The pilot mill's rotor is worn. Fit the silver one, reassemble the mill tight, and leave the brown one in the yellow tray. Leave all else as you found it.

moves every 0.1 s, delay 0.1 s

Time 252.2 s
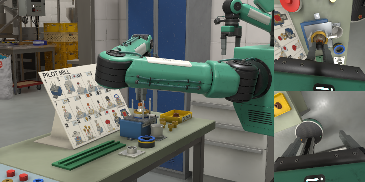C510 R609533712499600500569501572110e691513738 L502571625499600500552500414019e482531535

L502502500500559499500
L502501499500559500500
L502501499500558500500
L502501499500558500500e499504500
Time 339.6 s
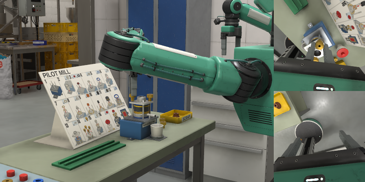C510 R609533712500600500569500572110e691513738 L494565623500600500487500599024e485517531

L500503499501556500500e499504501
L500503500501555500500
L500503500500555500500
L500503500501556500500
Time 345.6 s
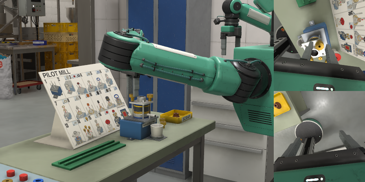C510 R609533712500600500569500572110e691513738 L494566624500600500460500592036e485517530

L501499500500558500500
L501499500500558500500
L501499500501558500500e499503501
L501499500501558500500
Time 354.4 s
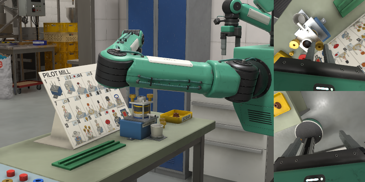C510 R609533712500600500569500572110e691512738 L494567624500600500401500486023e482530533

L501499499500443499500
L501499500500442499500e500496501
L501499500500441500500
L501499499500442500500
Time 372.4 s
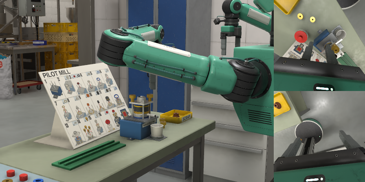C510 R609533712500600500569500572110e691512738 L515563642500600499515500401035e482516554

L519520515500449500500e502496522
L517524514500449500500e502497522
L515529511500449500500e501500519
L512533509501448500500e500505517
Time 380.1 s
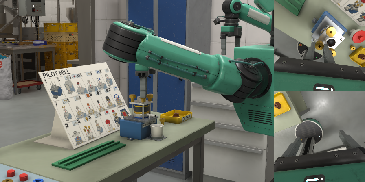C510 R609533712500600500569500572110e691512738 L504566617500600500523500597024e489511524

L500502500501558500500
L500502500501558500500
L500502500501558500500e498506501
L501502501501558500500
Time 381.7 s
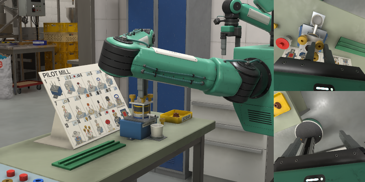C510 R609533712500600500569500572110e691512738 L504566617500600500447500415024e486521526

L502501499500558499500e498506501
L502501499500554499500
L501501499500534499500
L501501498500513499500
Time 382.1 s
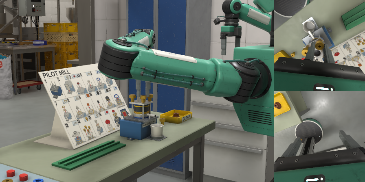C510 R609533712500600500569500572110e691513738 L504566617499600500401499490024e485523526

hold
hold
L501501498500476500512
L501501498500451499500e501496499
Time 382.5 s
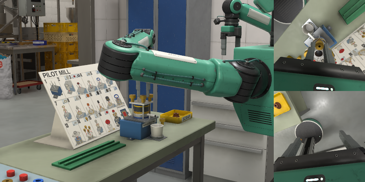C510 R609533712500600500569500572110e691513738 L504566617500600500400500495024e485523526

L501501499500442499500
L501499500500442500500e501493500
L501499500500442500500
L501498499500442500500
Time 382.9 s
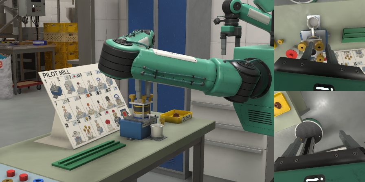C510 R608533712500600500569500572110e691512738 L504567617500600500434500425036e486521526

L501499499500442500500e501495499
L501499499500442500500
L501499500500442499500e502492501
L501499500500442499500
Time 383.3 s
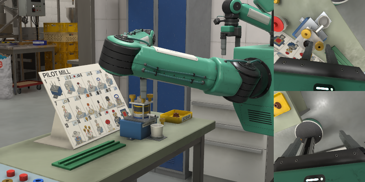C510 R609533712500600500569500572110e691512738 L504566617500600501516501401036e486520525

L500499499499442500500
L501499499499442500500e501494501
L501499499500441500500
L501499499500441500500e502493500
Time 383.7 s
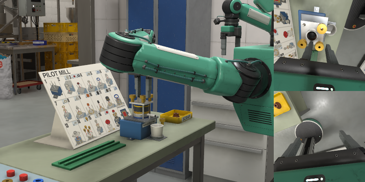C510 R608533712500600500569500572110e691512738 L504566617500600500586500449036e487517525

L501500499500442499500
L501499500500442499500e502492501
L500499500500442500500
L501499499499442500500
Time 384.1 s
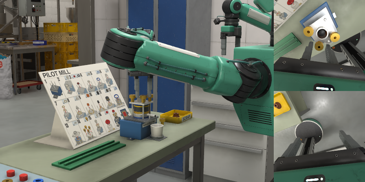C510 R609533712500600500569500572110e691512738 L504566617500600501594500534036e488514524

L501500499499442500500e501494501
L501499499500442500500
L501499499500442500500e503492500
L501499499500442499500
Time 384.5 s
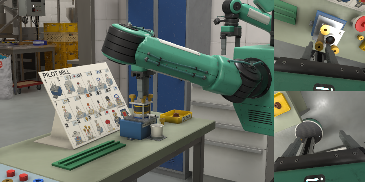C510 R609533712500600500569500572110e691512738 L504566617500600500534500594036e489511525

L500499500500442500500e502493501
L500499500500442500500
L501499499500442500500e504489501
L501499499500446500500
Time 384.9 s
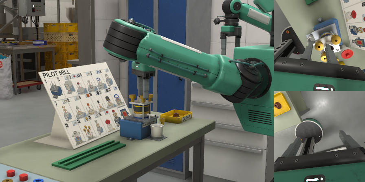C510 R609533712500600500569500572110e691512738 L504566617500600500449500586036e490508524

L501499499500466500500
L501500499500488500500
hold
L501499500
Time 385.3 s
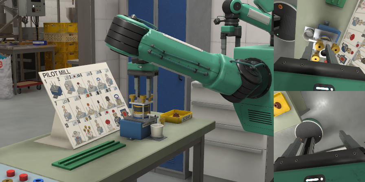C510 R609533712500600500569500572110e691512738 L504566617500600500413500549036e491506524

L501499500500504500464
L501499499500524500500
L501499499501546500500e498505501
L500499499501556500500
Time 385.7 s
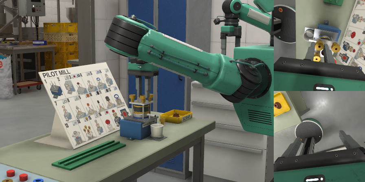C510 R609533712500600500569500572110e691512738 L504566617500600500421500562024e491507524

L500499499501558501500
L500499499501559501500e497507502
L500499500501559500500
L500499500501558500500
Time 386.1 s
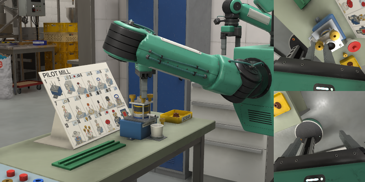C510 R609533712500600500569500572110e691512738 L504566617500600500496500600024e490510524

L500499500501558501500e497507501
L500499500501558501500
L500499500501558500500e498506501
L500499501501558500500
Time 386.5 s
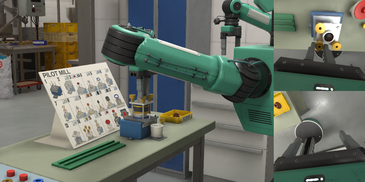C510 R609533712500600500569500572110e691512738 L504566616500600500574500567024e488513525

L500499501501558500500
L501499501501558500500e498505501
L501499501501558500500
L501499501501559499500e498505501
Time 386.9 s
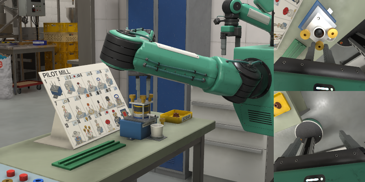C510 R608533712500600500569500572110e691513738 L504566616499600499599500486024e487516525

L501499501501559499500
L501499501501558500500
L502499501501558500500e498505501
L502499500501558500500
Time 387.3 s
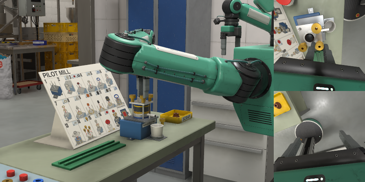C510 R608533712500600500569500572110e691512738 L504566616500600500552500414024e487519525

L502499500501558500500e499504501
L502499500501558500500
L502499500501558500500
L502499500501559500500e498506501
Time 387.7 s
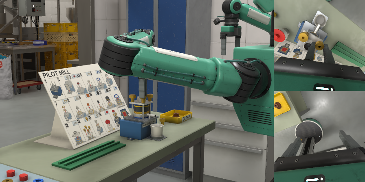C510 R608533712500600500569500572110e691513738 L504566617500600500467500405024e486520526

L502499500501559500500
L502499499501558499500e499504501
L501499499500554499500
L501499499500534500500
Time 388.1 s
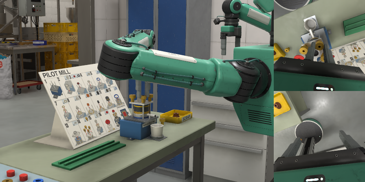C510 R608533712500600500569500572110e691512738 L504566617500600500406500465024e485523526

hold
hold
hold
L501499499500476500512
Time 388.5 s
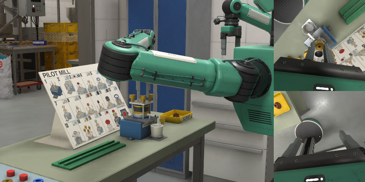C510 R609533712500600500569500572110e691512738 L504566617500600500400500494024e485524526

L501499499500452499500e501495498
L501499499500443499500
L501498499500442500500e502493501
L501499499500441500500
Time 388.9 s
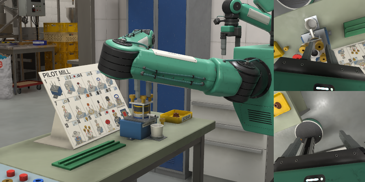C510 R609533712500600500569500572110e691512738 L504566617500600500419501441036e486522526

L501499500500441500500
L501500500499442500500e500495502
L501499499499442500500
L501499499500442500500e502493500
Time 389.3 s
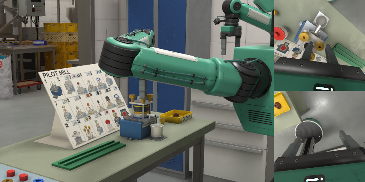C510 R608533712500600500569500572110e691512738 L504566617500600500494500400036e486520525

L501499499500442500500
L501499499500442500500e502493501
L500499499500442500500
L500499500500442499500
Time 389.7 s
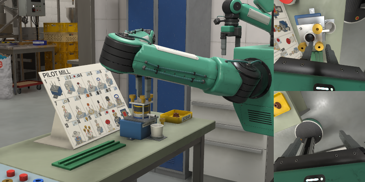C510 R609533712500600500569500572110e691513738 L504566617500600500573500432036e487517525

L501499500500442499500e502492502
L501499499499442500500
L501499499499442500500
L501500499500442500500e502494501
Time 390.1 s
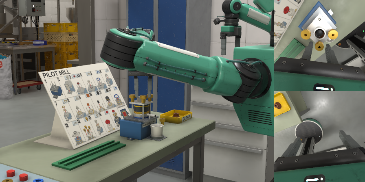C510 R608533712500600500569500572110e691512738 L504566617500600500599500513036e488515525

L501500499500442500500
L501499499500441500500
L501499499500441499500e502493501
L501499500500442499500
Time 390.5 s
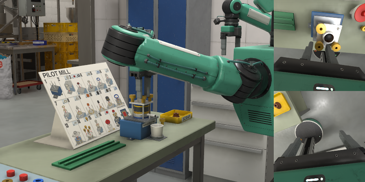C510 R609533712500600500569500572110e691512738 L504566617500600500543500590036e489512524

L501499500500442500500e503491501
L501499499500442500500
L501499499500442500500
L500499499500442500500e503491502
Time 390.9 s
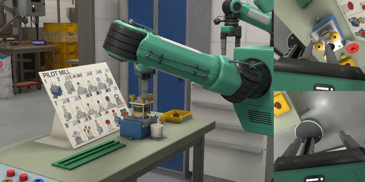C510 R609533712500600500569500572110e691513738 L504566617500600500469500595036e490509524

L500499499499446500500
L501499499500466500500
L501500499500488500500
hold
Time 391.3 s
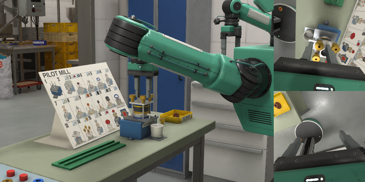C510 R609533712500600500569500572110e691512738 L504566617500600500413500550036e491506524

hold
L501499500500525500464
L501499500501549500500e498504502
L501499499501557500500
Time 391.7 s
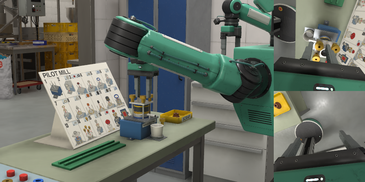C510 R609533712500600500569500572110e691512738 L504566617500600500421500561030e491507524

L500499499501558501500
L500499499501559501500e497507502
L500499500501558500500
L500499500501558500500
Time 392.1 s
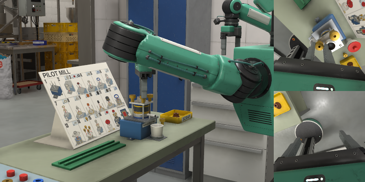C510 R609533712500600500569500572110e691512738 L504566617500600500496500600024e490510524

L500499500501558500500e497508501
L500499500501558500500
L500499500501558500500e498505501
L500499500502558500500
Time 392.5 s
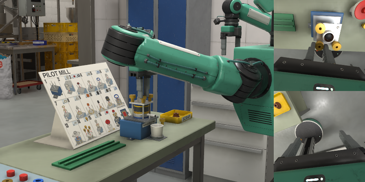C510 R609533712500600500569500572110e691512738 L504566616500600499574500567023e488513525

L501499501502559500500
L501499501501559500500e498505501
L501499501501558500500
L501499501501558500500
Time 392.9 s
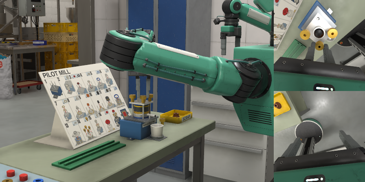C510 R608533712500600500569500572110e691512738 L504566616500600500599500485023e487516525

L501499500501558500500e498505501
L501499500501558500500
L501499500501558500500e499504501
L502499500501558500500
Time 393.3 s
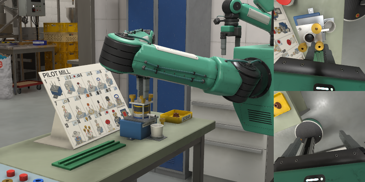C510 R608533712500600500569500572110e691512738 L504567617500600500552500415023e487518525

L502499500501559500500
L502499500501559500500e498505502
L502499500501558500500
L502499500501558500500e499504501
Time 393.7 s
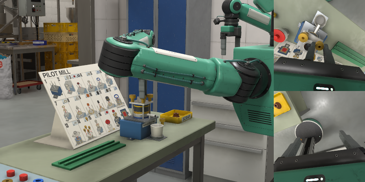C510 R608533712500600500569500572110e691512738 L504567617500600500467500406023e486521526

L502499500501558500500
L501499499501558499500
L501499499501554499500e499504501
L501499499501534500500
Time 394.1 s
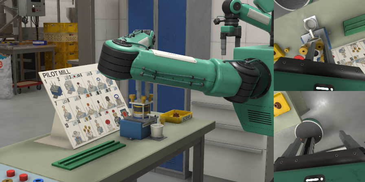C510 R608533712500600500569500572110e691513738 L504567617500600500406500465024e485523526

hold
L501499499500502500500
hold
L501499499500496500512
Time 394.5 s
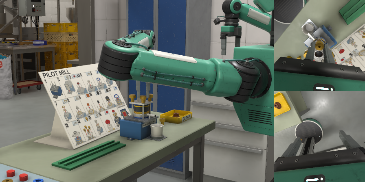C510 R609533712500600500569500572110e691512738 L504567617500600500400500495023e485523526

L501499499500476499500
L501499499500454499500
L501499499500444500500e501495501
L501499500499442500500
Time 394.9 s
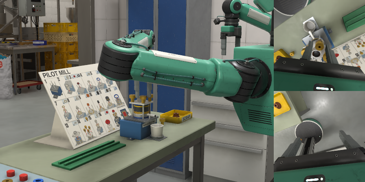C510 R609533712500600500569500572110e691512738 L504567617500600500408501460035e485523526

L501499500499441500500e501493501
L500500499500441500500
L500499499500442500500e502493500
L501499499500442500500
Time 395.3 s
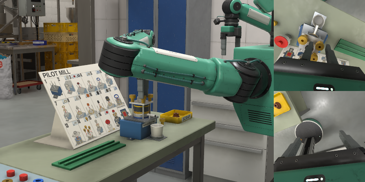C510 R609533712500600500569500572110e691513738 L504567617500600500473500404035e486521525

L501499499500442500500
L501499499499442500500e501494501
L501499500499442499500
L501499500500442500500e501494501
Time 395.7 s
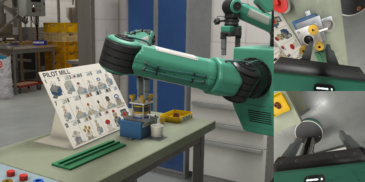C510 R609533712500600500569500572110e691512738 L504567617500600500556500417035e487518525

L501500499500442500500
L501499499500442500500e502493500
L501499499500442500500
L501499499500442500500
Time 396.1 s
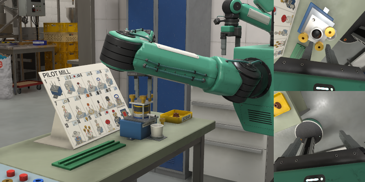C510 R609533712500600500569500572110e691512738 L504567617500600500600500491035e488516525

L501499499500442499500e502493501
L500499500500442499500
L501499500500442500500
L501500499499441500500e502492501
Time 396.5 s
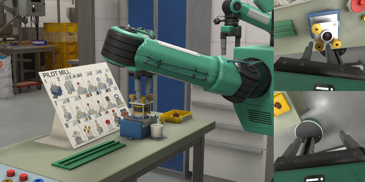C510 R609533712500600500569500572110e691512738 L504566617500600501571500571035e488513524

L501500499499441499500
L501499499500442500500e503492500
L501499499500442500500
L501499499500442500500e503492501
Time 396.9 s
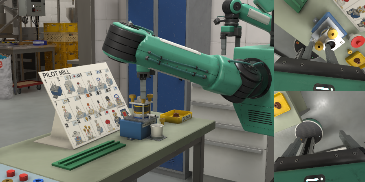C510 R609533712500600500569500572110e691513738 L504567617500600500490500600035e490510525

L500499499500442500500
L501499500500446500500
L501499500500466500500e501494502
L501499499500488500500
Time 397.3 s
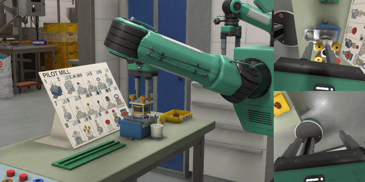C510 R609533712500600500569500572110e691513738 L504567617500600500418500558035e491507524

hold
hold
L500499499500525500464
L501499500500549500500e497506502
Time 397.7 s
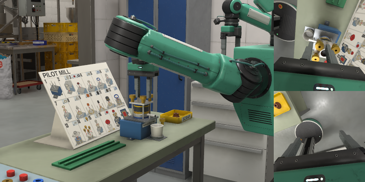C510 R609533712500600500569500572110e691512738 L504567617500600500413500549035e491506524

L501500500501558500500
L501499500501558500500e497507501
L501499500501558501500
L501499500501558501500
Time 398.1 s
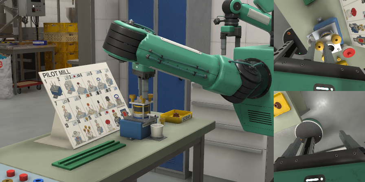C510 R608533712500600500569500572110e691513738 L504567617501600500474500597024e490510524

L501499500501558500500e497506501
L501499500501558500500
L501499500501559500500
L501499500501559500500e498506501
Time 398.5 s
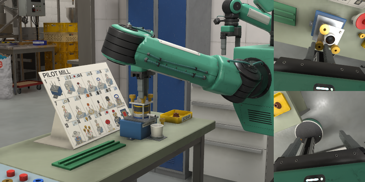C510 R609533712500600500569500572110e691512738 L504567617500600500558500582024e489513525

L501499500501558500500
L501499500501558500500
L501499500501558500500e498506501
L501499500501558500500
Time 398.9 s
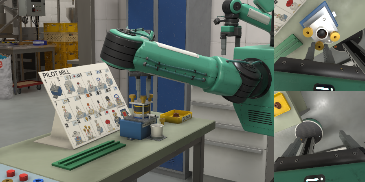C510 R608533712500600500569500572110e691512738 L504567617500600500600500507024e487516525

L501499500501558500500e498506501
L501499500501558500500
L501499500501558500500e499503501
L501499500500559500500
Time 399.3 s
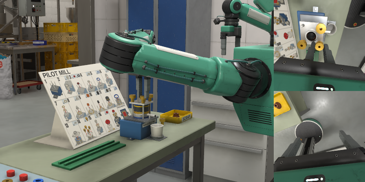C510 R608533712500600500569500572110e691512738 L504567617500600500569500428024e487518525

L501499500500559500500
L501499500501558500500e498506501
L501499500501558500500
L501499500501558500500
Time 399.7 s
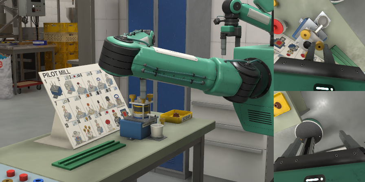C510 R608533712500600500569500572110e691512738 L504567617500600500488500401024e486520525

L501499500501558500500e499504501
L501499500501558500500
L501499500501558500500
L501499500501554500500e499504501
